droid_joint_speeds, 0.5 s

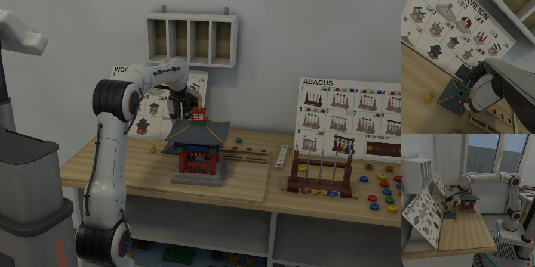R joints -13 13 86 -9 51 -22, 695 182 99, 0 -1 -100, 95 33 -1, 44, tips 21 34 177, 34 99 178, 9 99 178, -14 57 94, -31 55 85. Torso joints 185. Base. Camera -636 -694 751, 79 46 -39, 51 -86 1

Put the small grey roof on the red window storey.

[0.00, 0.00, 0.02, 0.01, -0.02, 0.00, 0.68, 0.000, 0.000, 0.000, 0.000, 0.000, 0.000, 0.000, 0.000, 0.000, 0.000, 0.000, 0.000, 0.000, 0.000, 0.000, 0.000, 0.000, 0.000, 0.000]
